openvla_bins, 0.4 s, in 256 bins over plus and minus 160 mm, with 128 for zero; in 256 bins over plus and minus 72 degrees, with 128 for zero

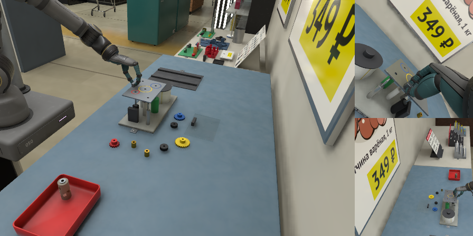R -158 -134 888, 22 88 43, 92 -4 -38, 6, tips 13 30 105, 17 48 106, 4 49 105. Base. Camera 528, 9 -83 -55

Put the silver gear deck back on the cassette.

128 131 130 127 126 128 0 128 128 128 128 128 128 128 128 128 128 128 128
